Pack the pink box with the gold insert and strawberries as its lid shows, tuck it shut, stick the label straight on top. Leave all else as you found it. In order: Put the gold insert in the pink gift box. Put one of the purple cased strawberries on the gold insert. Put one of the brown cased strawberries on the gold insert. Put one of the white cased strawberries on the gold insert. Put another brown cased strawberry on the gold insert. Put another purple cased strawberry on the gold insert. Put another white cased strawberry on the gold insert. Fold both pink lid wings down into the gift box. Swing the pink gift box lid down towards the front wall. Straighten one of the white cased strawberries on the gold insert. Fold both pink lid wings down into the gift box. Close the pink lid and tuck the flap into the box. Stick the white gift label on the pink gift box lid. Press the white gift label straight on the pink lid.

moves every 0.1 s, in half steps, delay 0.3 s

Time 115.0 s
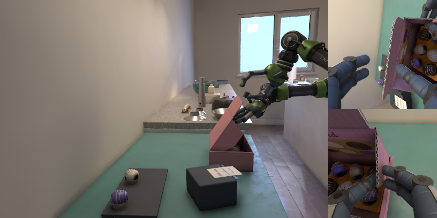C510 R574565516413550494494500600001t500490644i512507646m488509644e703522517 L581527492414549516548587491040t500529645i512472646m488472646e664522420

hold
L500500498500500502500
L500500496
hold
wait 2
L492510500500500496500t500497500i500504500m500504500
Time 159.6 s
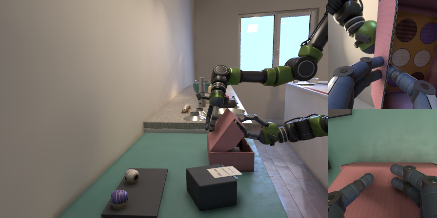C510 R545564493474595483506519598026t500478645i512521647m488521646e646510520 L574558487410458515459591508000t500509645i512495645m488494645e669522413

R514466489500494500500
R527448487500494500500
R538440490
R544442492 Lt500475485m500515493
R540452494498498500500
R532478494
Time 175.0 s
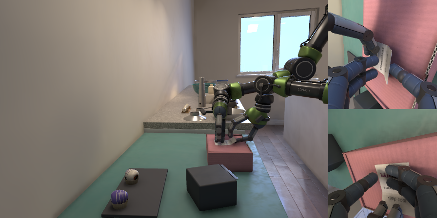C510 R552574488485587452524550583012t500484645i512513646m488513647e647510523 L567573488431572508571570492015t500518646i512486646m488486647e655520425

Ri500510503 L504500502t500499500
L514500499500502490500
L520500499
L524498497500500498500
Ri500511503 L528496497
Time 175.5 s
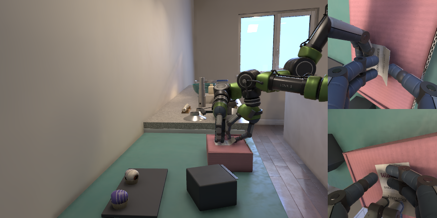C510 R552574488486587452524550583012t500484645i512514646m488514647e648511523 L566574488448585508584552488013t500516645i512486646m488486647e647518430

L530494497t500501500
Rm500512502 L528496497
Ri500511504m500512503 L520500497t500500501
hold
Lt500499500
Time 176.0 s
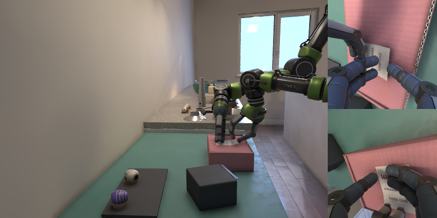C510 R552574488485587452524550583013t500484645i512514646m488515646e648510523 L571573487449586508585551488013t500516645i512486646m488486647e650519429

hold
Ri500511503
hold
hold
Rm500510503
hold
L498500500
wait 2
Ri500512503m500509503
hold
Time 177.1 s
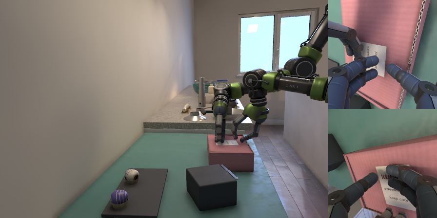C510 R552574488485587452524550583013t500484645i512514647m488515646e647510523 L572573487449586508585551488012t500515645i512486646m488486647e651519428

hold
R504500500 L526490497500500508500
R506488500 L550482494503500516500
R512480497m500508503 L571470487503500528500
R522476495 L577460476506500536500
R536482492i500505501m500501500 L572452450506500540500
R546490490i500495499m500494498 L565450427506500540500
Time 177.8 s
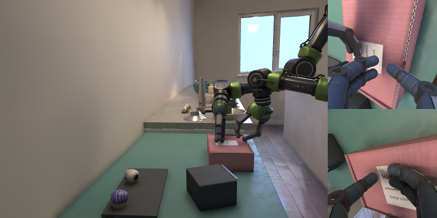C510 R553573488486587452525550583019t500484645i512520648m488521649e649511523 L578571486443582508581557488012t500515645i512486646m488486647e657521423

R544504490i500491497m500492497 L550454419506500534500
R534516490i500491497 L539462428503500526500
R518524495i500494498 L522476453503500516500
R508526498
R502520500
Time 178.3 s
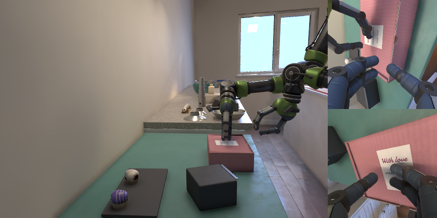C510 R560572486486587452524550583015t500484645i512518647m488516647e657515522 L590561474424565511564576491012t500515645i512486646m488486647e676522404

hold
R502494500i500501501
R502482500
R506474498i500503502m500502501 L502500498
R510474498i500501500
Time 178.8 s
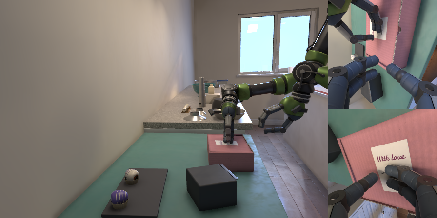C510 R561574486486587452525550583012t500484645i512513646m488514646e657515522 L591560471422562511561579491012t500515645i512486646m488486647e679521400

R520482497
R524490497
R522504497
R518516497
R512526497
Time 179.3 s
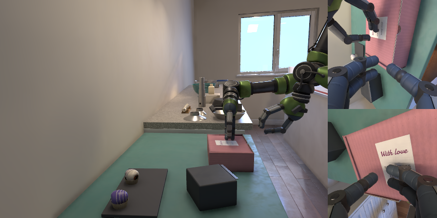C510 R563571486486587452525550583013t500484645i512514646m488515647e660517521 L591560471422562511561579491012t500515645i512486646m488486647e679521400

R506526500
R502518500
hold
Ri500501501m500501500
Ri500502501
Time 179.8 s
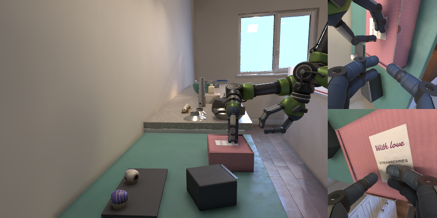C510 R565575485486587452524550583012t500484645i512513646m488514646e662517521 L591560471422562511561579491012t500515645i512486646m488486647e679521400

Rm500502501
Ri500503502
Ri500504502
hold
R502494500t500491500i500514502m500512501 L506498490t500509500i500491500m500492500
R502476500t500483500i500525501m500523501 L513498475t500517500i500483500m500483500
R514454509t500478500i500533500m500532500 L524500453t500522500i500477500m500477500
R533434526i500533498m500530498 L535500432i500483500
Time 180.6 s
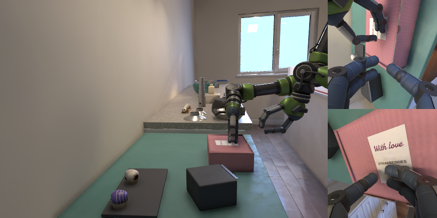C510 R565575485486587452524550583014t500483645i512513646m488514646e662517521 L591560471422562511561579491015t500517646i512485646m488485647e679521400

R556424547i500517498m500511499 L540500424
R573426563i500499500m500498500 L539498428t500504500
R583430570i500491501m500493501 L530498449
R586434574i500491501m500494500
R584436574m500497500 L506500490
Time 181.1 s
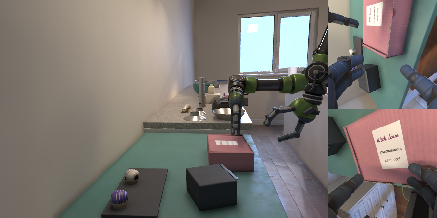C510 R574561493485587452524550583066t500461645i512545646m488542646e670520522 L598560457422562512561579491059t500539646i512463646m488462647e689518391

R580440574
R571446565
R561454553
R544468536
R525482519
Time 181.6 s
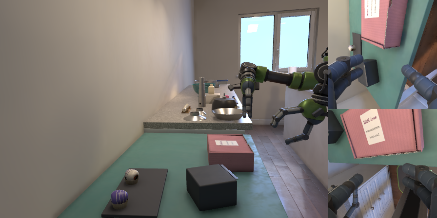C510 R589549507485587452525550583060t500461645i512539647m488538646e683522523 L599560455422562511561578491060t500539646i512462646m488462647e692517389

hold
hold
hold
hold
hold
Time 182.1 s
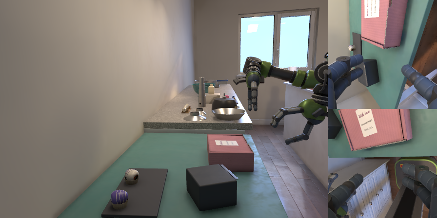C510 R594545512486587452525550583060t500461645i512539647m488538646e685522522 L599560455422562511561579491060t500539646i512462646m488462647e692517389

hold
hold
hold
hold
hold
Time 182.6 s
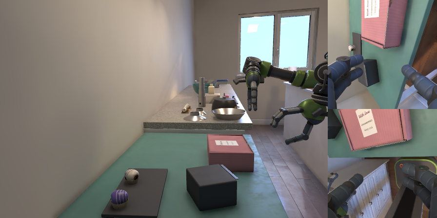C510 R594545512486587452524550583060t500461645i512539647m488538646e685522522 L599560455422562511561579491060t500539646i512462646m488462647e692517389

hold
hold
hold
hold
hold
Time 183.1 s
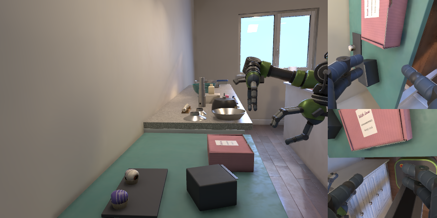C510 R594545512486587452524550583060t500461645i512539647m488538646e685522522 L599560455422562511561579491060t500539646i512462646m488462647e692517389

done
